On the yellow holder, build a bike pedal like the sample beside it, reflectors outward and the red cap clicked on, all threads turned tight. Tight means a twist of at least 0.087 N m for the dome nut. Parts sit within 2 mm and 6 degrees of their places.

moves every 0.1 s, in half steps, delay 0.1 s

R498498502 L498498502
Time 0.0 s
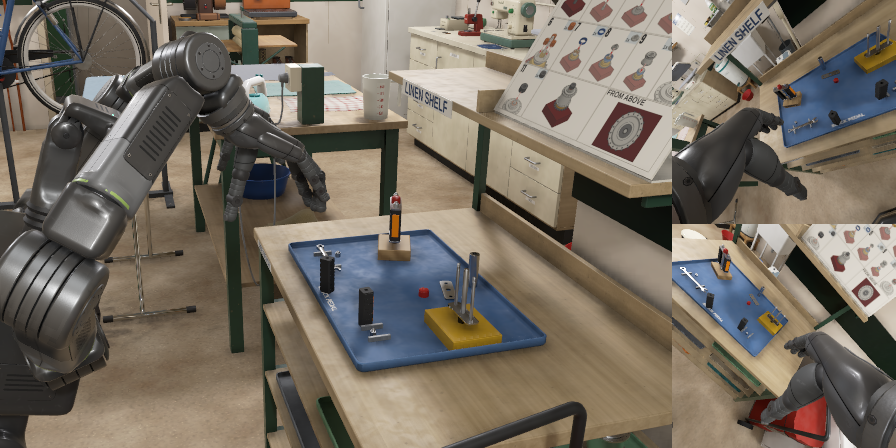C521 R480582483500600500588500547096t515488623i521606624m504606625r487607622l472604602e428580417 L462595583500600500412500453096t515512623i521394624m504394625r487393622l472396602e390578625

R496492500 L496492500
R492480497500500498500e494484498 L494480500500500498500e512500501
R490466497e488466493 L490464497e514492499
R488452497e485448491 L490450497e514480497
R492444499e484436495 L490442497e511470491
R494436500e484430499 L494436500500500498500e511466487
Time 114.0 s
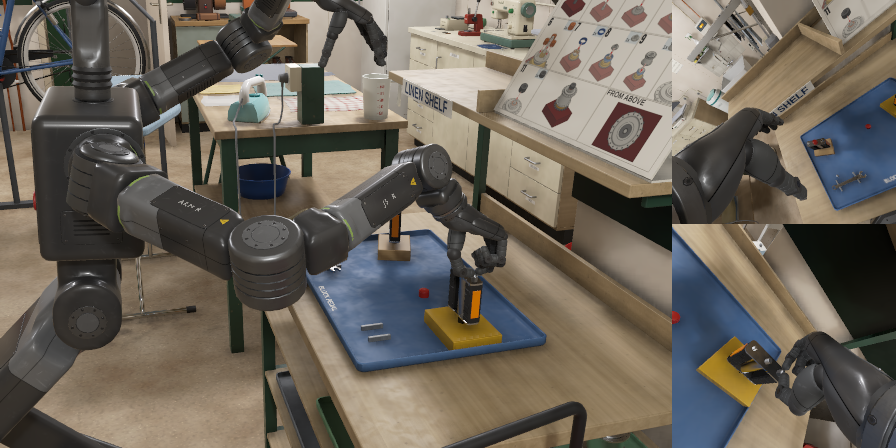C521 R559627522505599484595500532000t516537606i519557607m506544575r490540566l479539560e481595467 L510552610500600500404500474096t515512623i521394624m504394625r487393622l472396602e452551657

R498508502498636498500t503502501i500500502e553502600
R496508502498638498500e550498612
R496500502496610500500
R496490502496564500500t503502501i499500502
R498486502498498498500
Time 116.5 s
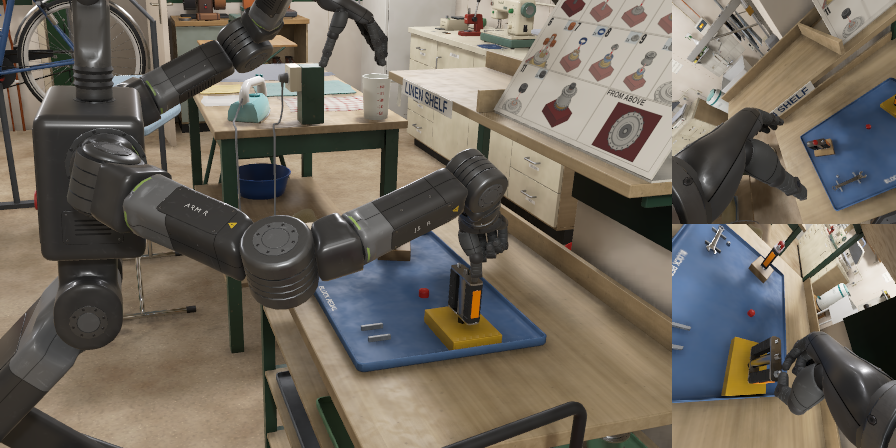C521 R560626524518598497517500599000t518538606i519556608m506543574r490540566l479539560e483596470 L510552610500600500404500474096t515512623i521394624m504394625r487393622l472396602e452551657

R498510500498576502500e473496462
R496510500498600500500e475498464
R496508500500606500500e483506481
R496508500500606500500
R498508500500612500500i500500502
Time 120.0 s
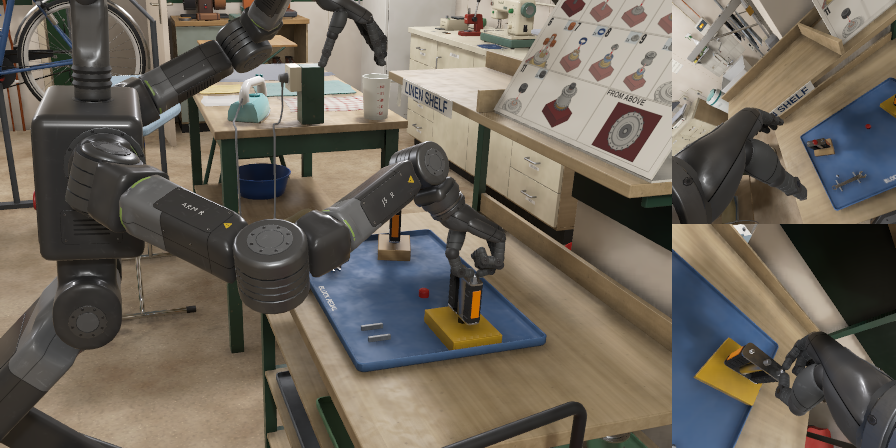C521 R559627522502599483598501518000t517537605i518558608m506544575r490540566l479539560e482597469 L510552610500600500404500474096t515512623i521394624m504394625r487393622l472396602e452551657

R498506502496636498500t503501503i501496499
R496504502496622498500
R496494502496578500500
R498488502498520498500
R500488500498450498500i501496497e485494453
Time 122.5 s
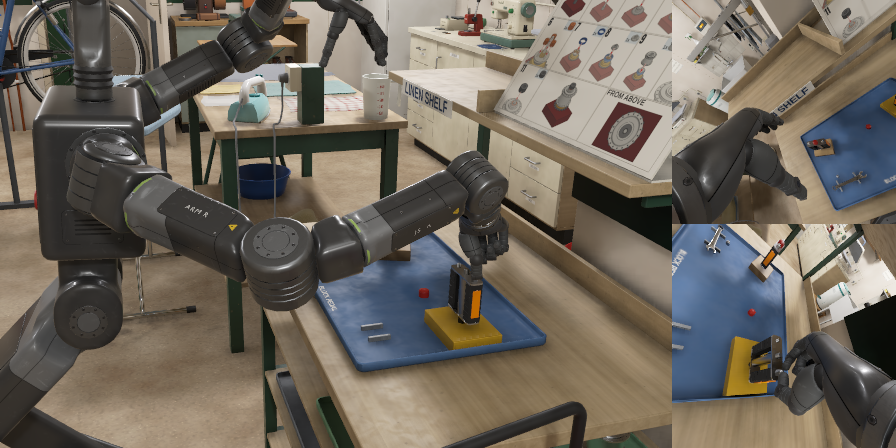C521 R560627523517599497518500598000t518537606i518557608m506544575r490540566l479539560e483597471 L510552610500600500404500474096t515512623i521394624m504394625r487393622l472396602e452551657

R496510498498576500500t500501500
R496508500498600500500
R496508498500608498500
R498508498500610498500t501501501
R498508498500616500500
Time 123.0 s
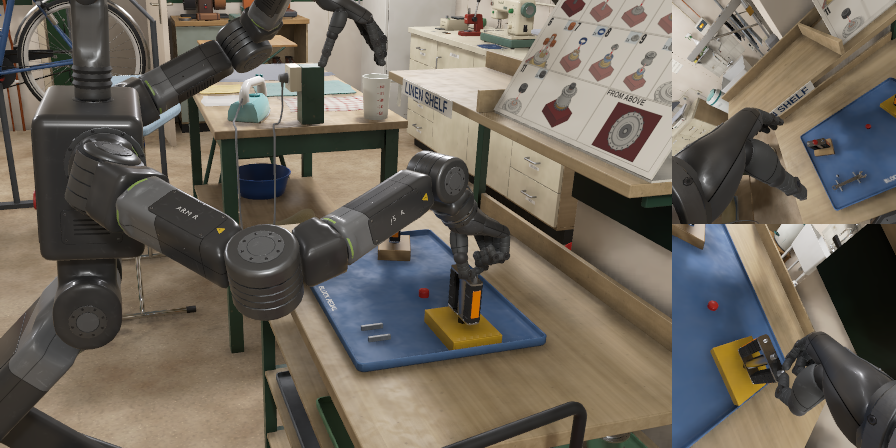C521 R559627523512598487574500567000t517537606i519557607m506544575r490540566l479539560e479598465 L510552610500600500404500474096t515512623i521394624m504394625r487393622l472396602e452551657

R498508498500622500500
R498506498498628500500t502502500i500499502
R496506498498632498500
R496506498498636500500t502503499
R494506498498636500500t502504499
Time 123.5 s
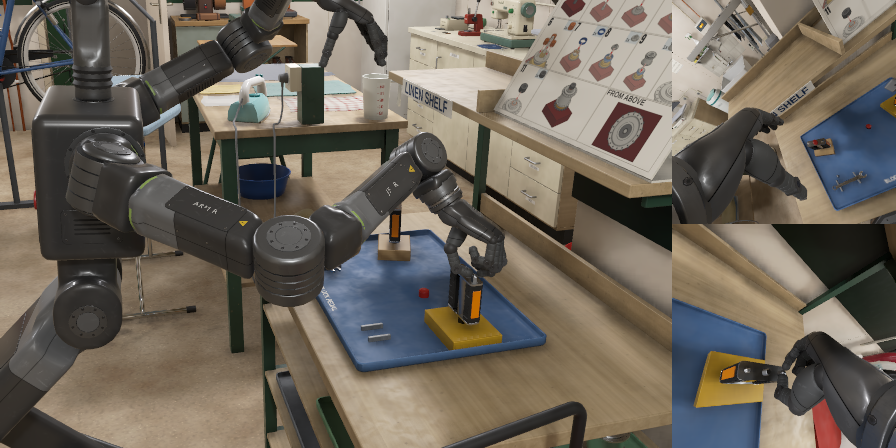C521 R559627523496599484596500474000t517535608i519556607m506544575r490540566l479539560e486599476 L510552610500600500404500474096t515512623i521394624m504394625r487393622l472396602e452551657

R492496497498600500500t501505498i499500503e534490589
R492486499496548500500i499501503
R494486498498474500500
R496492498500414500500
R498498496500378502500t500500499i500499498
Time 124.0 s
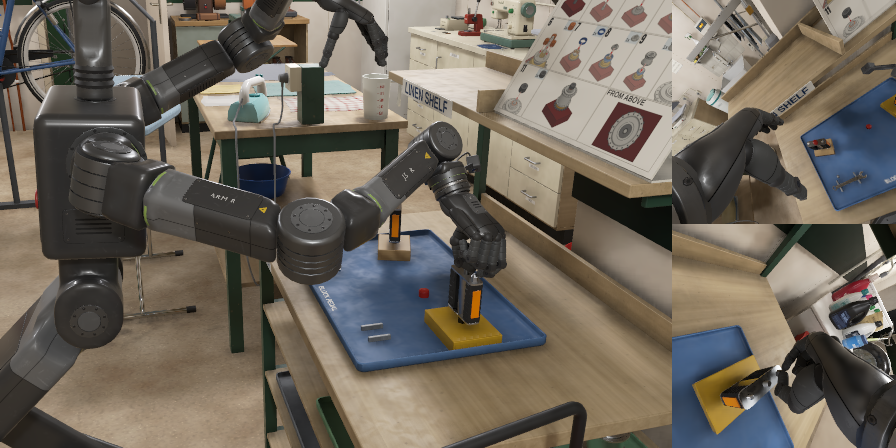C521 R558626523489598486578500438000t518540606i518557610m506543575r490540566l479539560e492597491 L510552610500600500404500474096t515512623i521394624m504394625r487393622l472396602e452551657

R498498498500366502500t499498500
R500498502500366500500
R500496504502368500500t499497501
R500496504502374500500t500499500
R500494502502382500500
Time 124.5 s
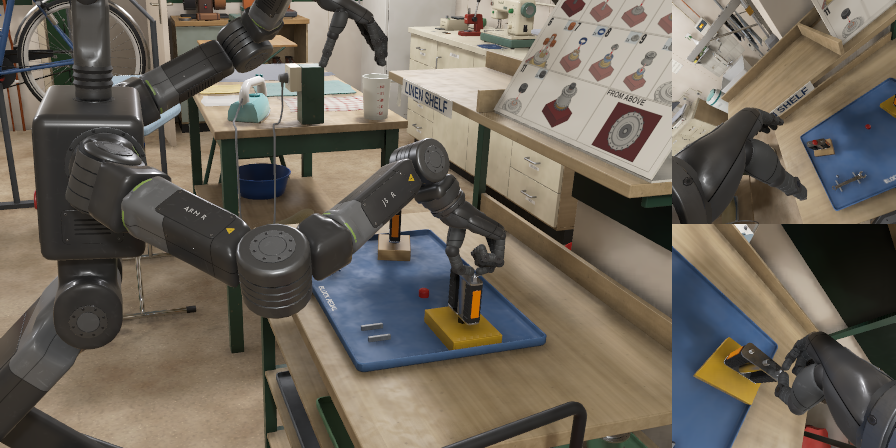C521 R559626522506598483592502538000t518538606i518557608m506543575r490540566l479539560e481599469 L510552610500600500404500474096t515512623i521394624m504394625r487393622l472396602e452551657

R500494502502388498500
R500496502502390498500
R500496504502392500500
R500504504502420500500
R498512504
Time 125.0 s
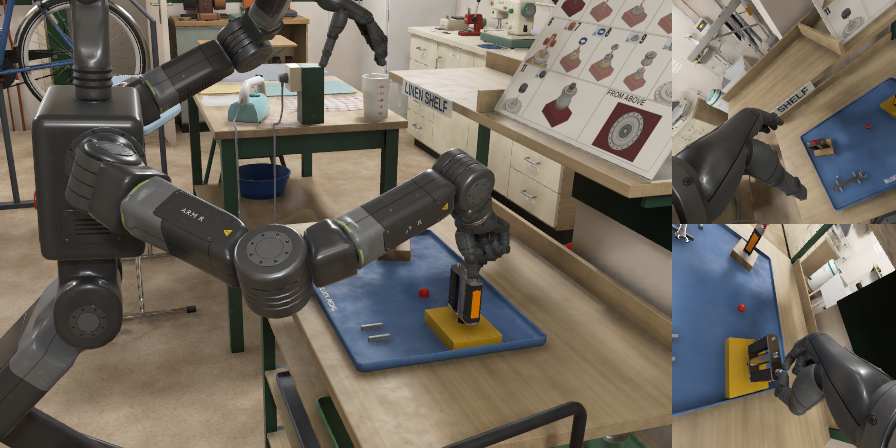C521 R560626523516598494527501596000t518538606i518556608m506543575r490540566l479539560e481599469 L510552610500600500404500474096t515512623i521394624m504394625r487393622l472396602e452551657

R496514500500520500500
R496512500498570500500t500500501
R498510498498600500500e471494456
R498508498498606498500i500500501e480488468
R498508498500608498500t501501501e495490488
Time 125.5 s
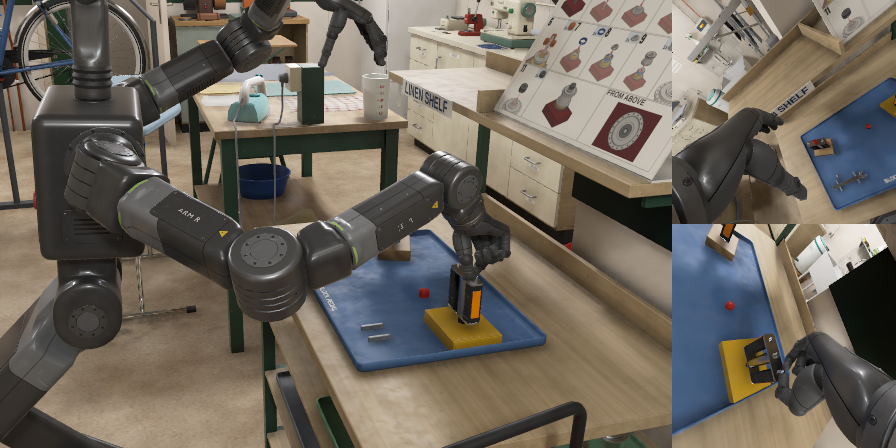C521 R560627523514598489558501582000t517537606i519556607m506544575r490540566l479539560e479599467 L509552610500600500404500474096t515512623i521394624m504394625r487393622l472396602e452551657

R498508498500612498500
R498508498500618498500t501502501
R498508500498626500500
R496506498498632498500i499500502
R496506498498636498500t502503500
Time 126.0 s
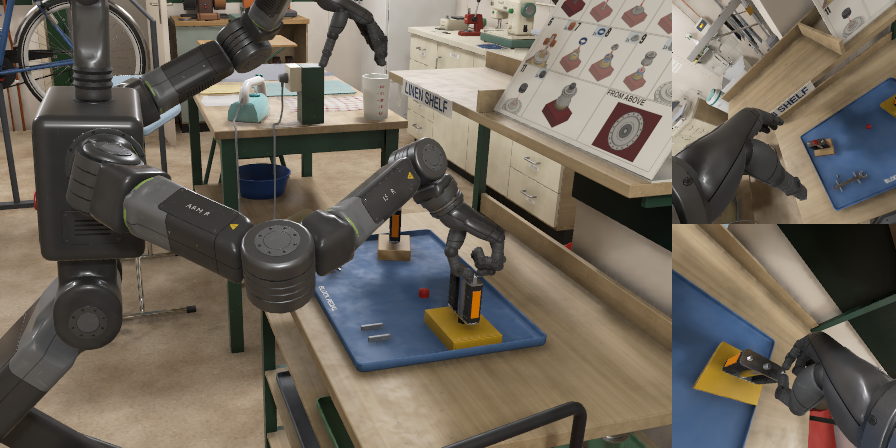C521 R559628523501599483599501512000t516536607i519557607m506544575r490540566l479539560e483598471 L510552610500600500404500474096t515512623i521394624m504394625r487393622l472396602e452551657

R496506498498638498500t502504499e548496612
R494506498498612500500t502504499i499500503
R492504497496566500500t502504498
Rt502504498
hold
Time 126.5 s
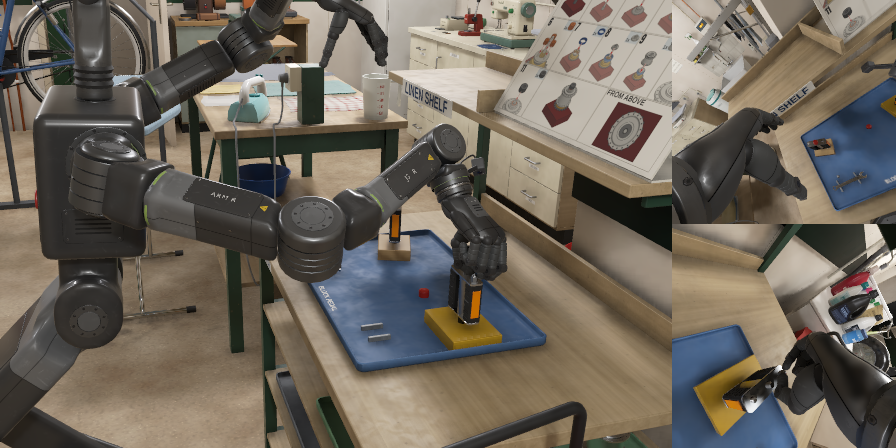C521 R559627523487598488569500428000t518536608i518557608m506544575r490540566l479539560e492597492 L510552611500600500404500474096t515512623i521394624m504394625r487393622l472396602e452551657

R494506498
Rt500504498i500498500
hold
Rt499500499i500500499
R498496498t500496500i500503498
R498488498t499495500i499504498
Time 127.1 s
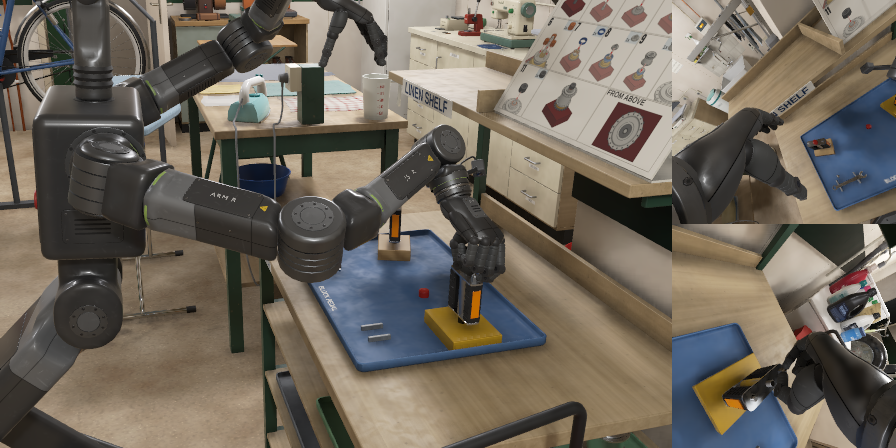C521 R558628523486598488569500427000t519538606i518559610m506544575r490540566l479539560e492597492 L510552610500600500404500474096t515512623i521394624m504394625r487393622l472396602e452551657

R498480498t499494500
R498476502500498498500t499497500i500502499
R487476519500488498500
R473478542502472498500i500499500
R455482573504448498500
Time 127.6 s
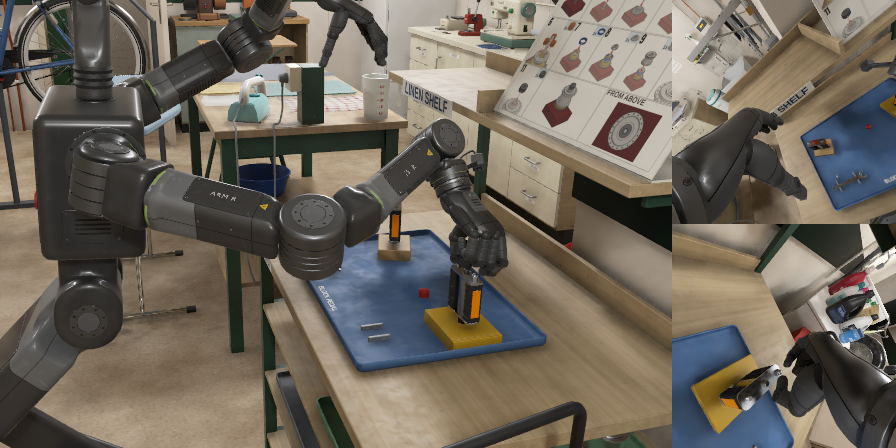C521 R557625523487598487570500429006t518532606i518563608m506544575r490540566l479539560e492596492 L510552610500600500404500474096t515512623i521394624m504394625r487393622l472396602e452551657

R441484596506428498500
R432486611506418498500e495508486
R428486615506414500500e497504492
R427492617506414502500e500506502
R427496617508414505500e501510510
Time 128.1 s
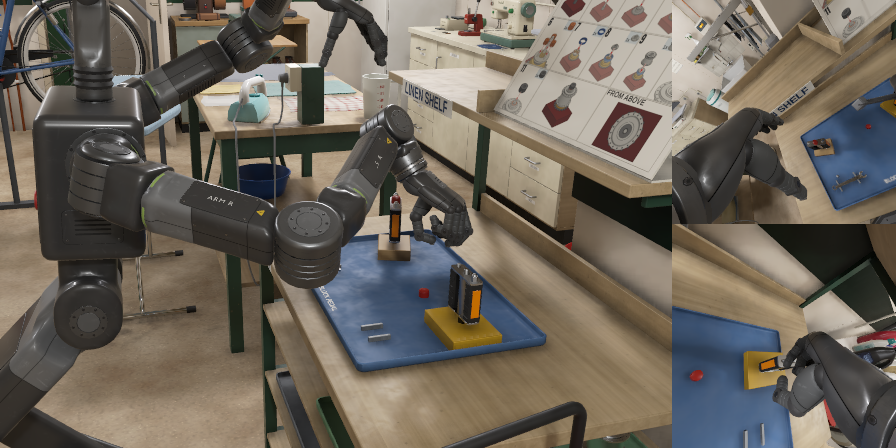C521 R545621545496599486597501476006t518532606i518562608m506543574r490540566l479539560e491598489 L510552610500600500404500474096t515512623i521394624m504394625r487393622l472396602e452551657

R427506617508414505500
R428510615508412503500
R428518615508412503500
R430524613508414505500
R432532613508414505500
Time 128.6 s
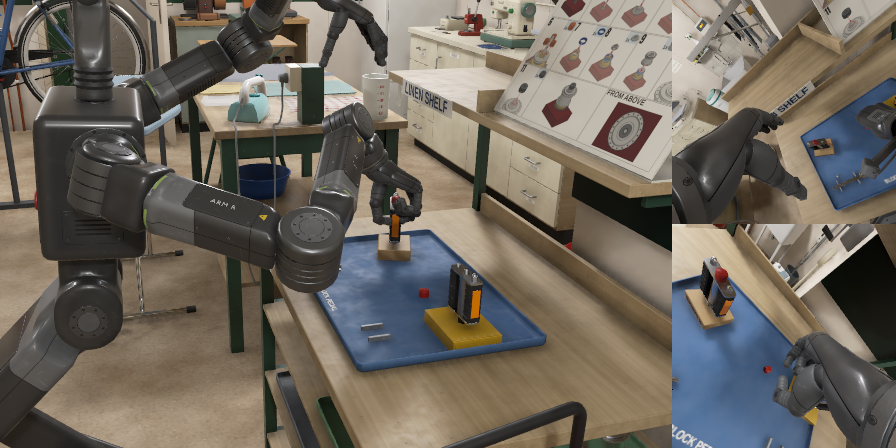C521 R530623570502599490592503540006t518532606i518562608m506543574r490540566l479539560e491602493 L510552610500600500404500474096t515512623i521394624m504394625r487393622l472396602e452551657

R434538612508414505500
R436544610506416504500
R436546608506420506500e502522562
R436550606506424506500
R441552598506432504500
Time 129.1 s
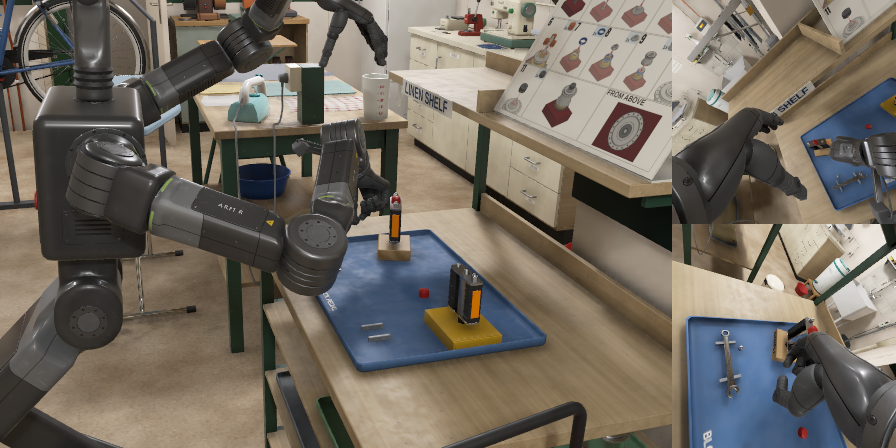C521 R513633598502600496539503592006t518532606i518562608m506543574r490540566l479539560e492608505 L510552610500600500404500474096t515512623i521394624m504394625r487393622l472396602e452551657

R455564573504448504500
R473574544502462502500
R489576517
R496568504502492500500
R498542498
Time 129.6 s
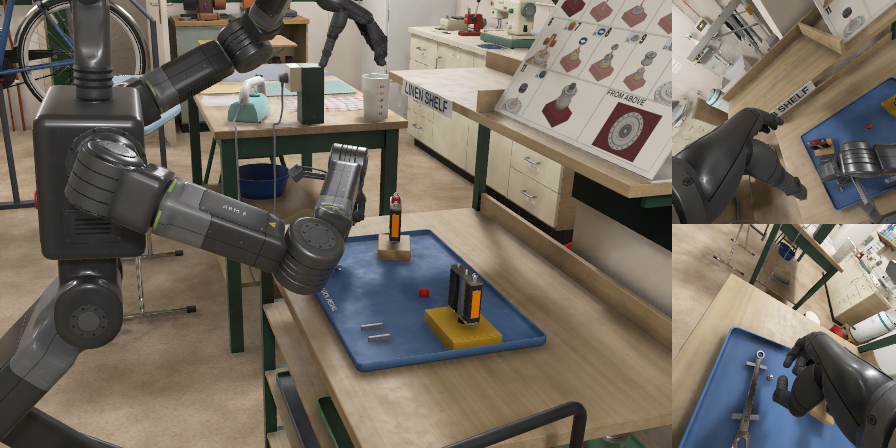C521 R504648614500600499499501600006t518532606i518562608m506543574r490540566l479539560e490615517 L510552611500600500404500474096t515512623i521394624m504394625r487393622l472396602e452551657

R498518498
hold
hold
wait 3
R500496498
hold
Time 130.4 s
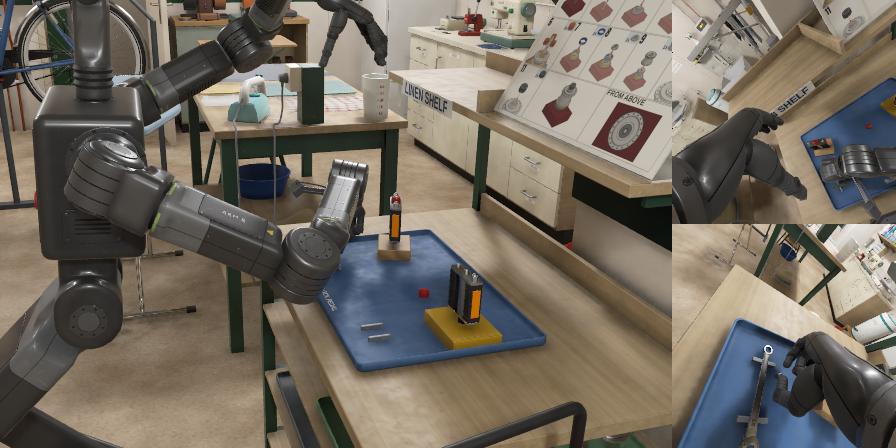C521 R504654614500600500499500600006t518532606i518562608m506543574r490540566l479539560e488618516 L510552610500600500404500474096t515512623i521394624m504394625r487393622l472396602e452551657

hold
R498498498
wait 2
R498510498500504500500t500497501i500503500
R500522498500508500500
R500526498
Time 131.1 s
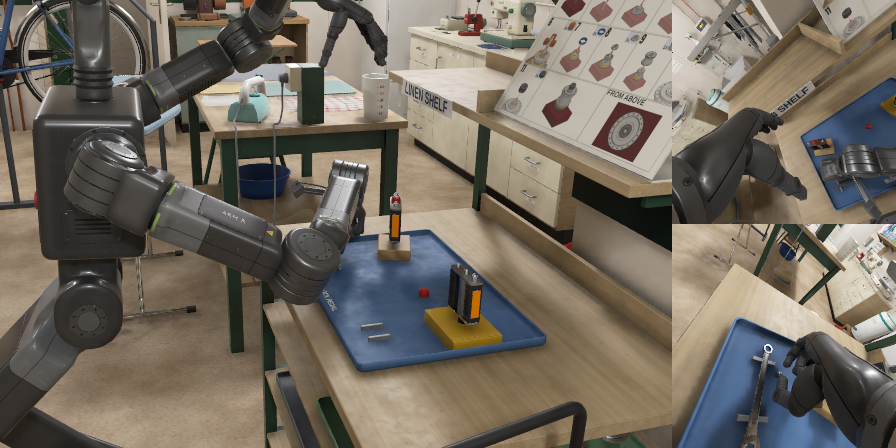C521 R504655614500600499500501600007t517531606i518563608m506543575r490540566l479539560e488618516 L510552610500600500404500474096t515512623i521394624m504394625r487393622l472396602e452551657

R500518500t500499500
R498510500
hold
hold
Rt500503500i500498500
Rt500505500i500495500
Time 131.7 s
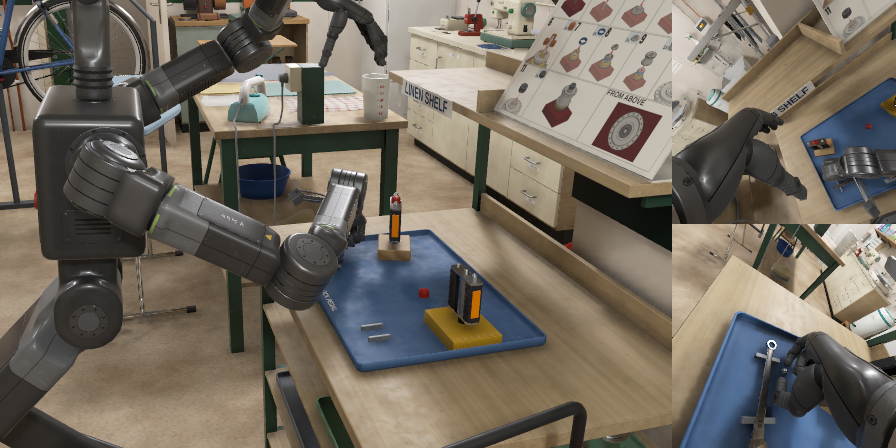C521 R504658614500600500503500600010t517529607i518564607m506543575r490540566l479539560e487621515 L510552610500600500404500474096t515512623i521394624m504394625r487393622l472396602e452551657

hold
hold
Ri501495501
Rt500501500
Rt500502500i501495500
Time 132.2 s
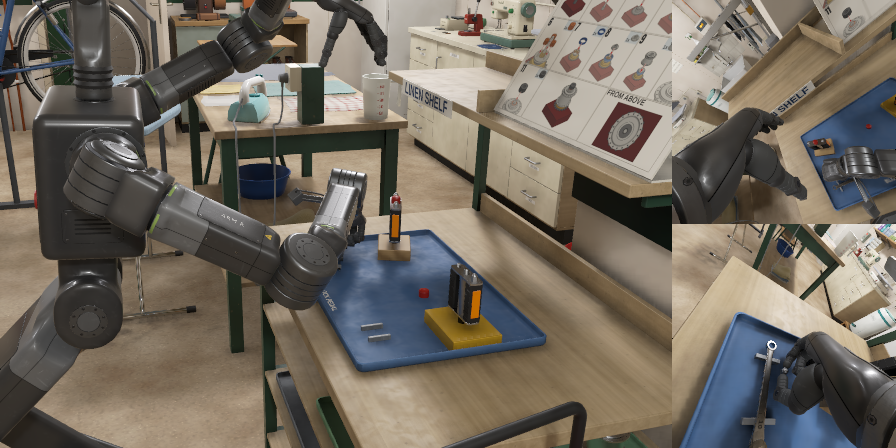C521 R504658614500600500503500600002t517535607i518559608m506543574r490540566l479539560e487621515 L510552611500600500404500474096t515512623i521394624m504394625r487393622l472396602e452551657

Rt500503500i500495500
Rt500499499i500498499
Rt500501498i500497498m500500498r500500498l500500499
R500500496t501503497i501496497m500500497r500500497l501500497
R500494496m500500497
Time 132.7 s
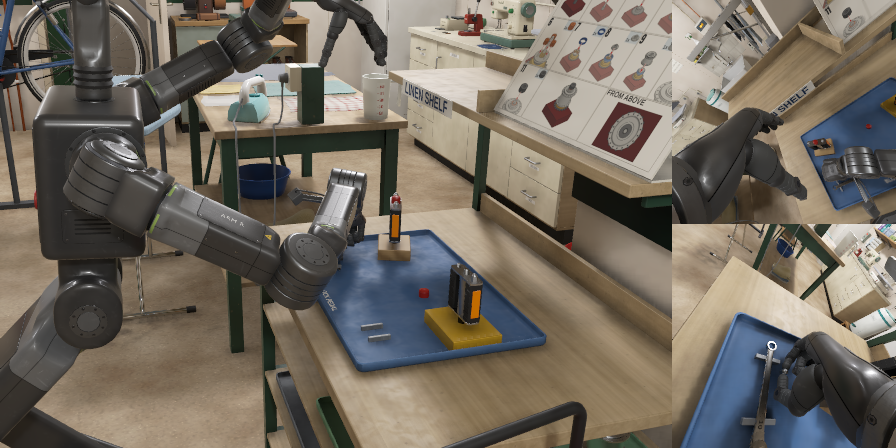C521 R504658614500600500502500600001t517534606i519557607m507544573r490540565l479539559e487621515 L510552611500600500404500474096t515512623i521394624m504394625r487393622l472396602e452551657

R498486498t501504499i501496499m500500497r500500497
R498476500m500500497r500500497l501500497
R498468500t500504499m500500497
R505452490502502500500i500495498m500500497r500500497
R514438475m500500497r500500497l500500498
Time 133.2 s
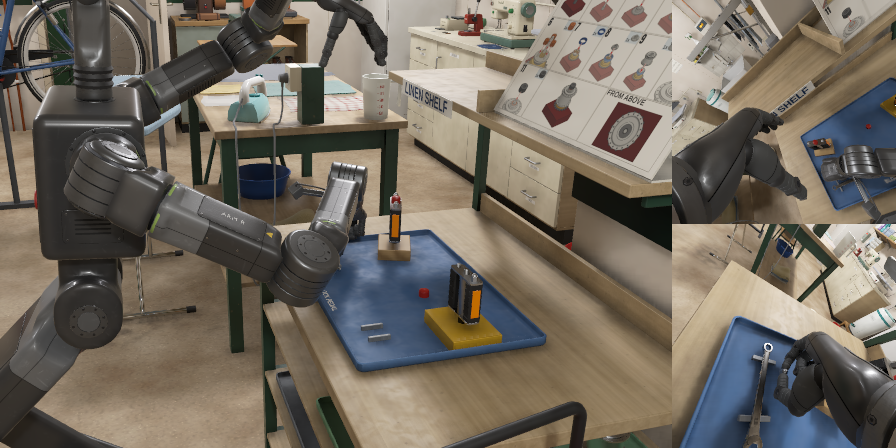C521 R504654614500600500503500600000t518535606i519556608m507544569r490540561l480539555e488619515 L510552610500600500404500474096t515512623i521394624m504394625r487393622l472396602e452551657

R536438444502504500500
R556452414502506500500t501505498m500500497r500501498l500501498
R568462395502508498500e502476416
R572462389502508498500e498474414
R572460391504508500500m500501498r499501499l500501499
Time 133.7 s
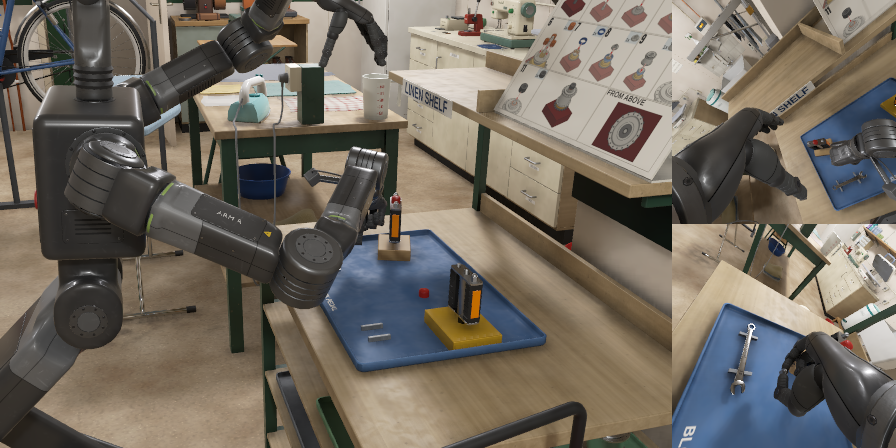C521 R516642597501600502507498600000t518535606i519556608m507544565r491540558l479540552e490614504 L510552610500600500404500474096t515512623i521394624m504394625r487393622l472396602e452551657

R570462393504508500500
R570462393502508500500
R570464393502508500500r500501499l500501499
R570462393502508500500
R570462393502508498500
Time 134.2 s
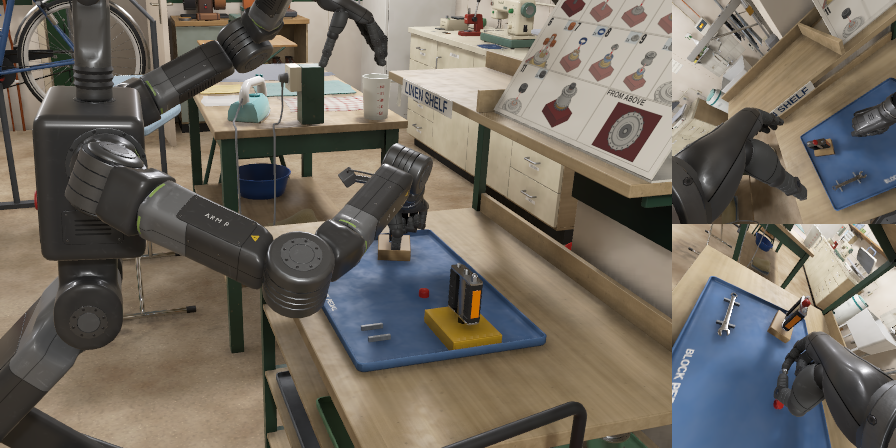C521 R533634571501600504514495599000t518535606i519556608m507545563r490541557l478541551e488609487 L510552610500600500404500474096t515512623i521394624m504394625r487393622l472396602e452551657

R570460393502508498500r500502499
R570462395502508500500e494468470
R568464397502508500500
R563468404502508498500
R545488429502506498500
